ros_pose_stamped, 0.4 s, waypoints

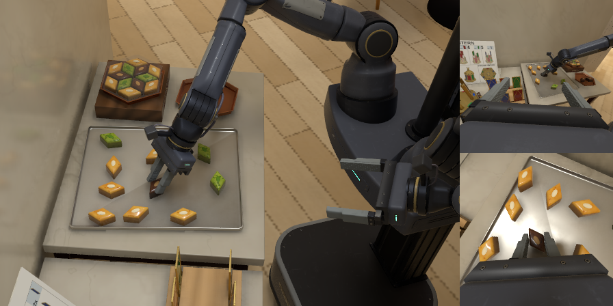R 650 -58 34, 48 13 -87, 26 -97 0, 32. L 368 258 304, 76 -57 -29, -59 -80 2, 110. Base. Camera 806 818 1104, -25 -63 -73, -95 30 6
right_pose: {position: {x: 0.6497, y: -0.0581, z: 0.0342}, orientation: {x: -0.958, y: -0.125, z: -0.255, w: 0.035}}
right_gripper: {position: 0.0317}
left_pose: {position: {x: 0.3676, y: 0.2576, z: 0.3044}, orientation: {x: 0.766, y: -0.246, z: 0.562, w: 0.194}}
left_gripper: {position: 0.1100}
base: {forward: 0.0000, left: 0.0000, turn_left: 0.000}

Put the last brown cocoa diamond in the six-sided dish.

right_pose: {position: {x: 0.6456, y: -0.0653, z: 0.0578}, orientation: {x: -0.958, y: -0.126, z: -0.256, w: 0.032}}
right_gripper: {position: 0.0273}
left_pose: {position: {x: 0.3675, y: 0.2571, z: 0.3045}, orientation: {x: 0.765, y: -0.246, z: 0.562, w: 0.194}}
base: {forward: -0.0002, left: -0.0002, turn_left: 0.000}
